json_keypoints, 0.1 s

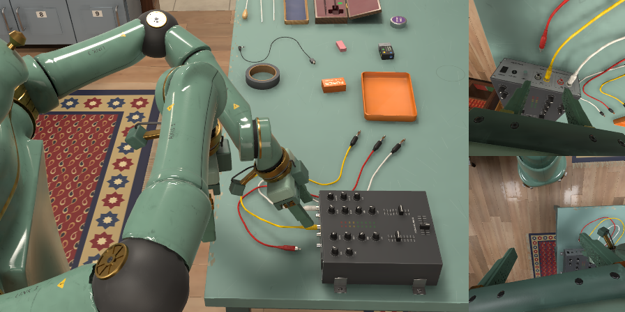R 410 -35 328, 0 0 -100, 0 100 0, 110. L 613 131 98, 46 -10 -88, 19 98 -1, 56. Base. Camera 403 -680 1016, 7 73 -68, 99 -13 -5
{"right": {"points": [410.7, -34.7, 448.1, 410.4, -99.7, 328.1, 410.4, 30.3, 328.1]}, "left": {"points": [557.0, 143.5, 203.3, 620.1, 168.6, 97.4, 605.3, 94.3, 98.0]}, "base": [0.0, 0.0, 0.000]}

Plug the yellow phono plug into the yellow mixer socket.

{"right": {"points": [410.2, -34.7, 448.2, 410.1, -99.7, 328.2, 410.1, 30.3, 328.2]}, "left": {"points": [545.1, 145.5, 238.9, 607.8, 170.6, 132.8, 593.0, 96.7, 133.4]}}
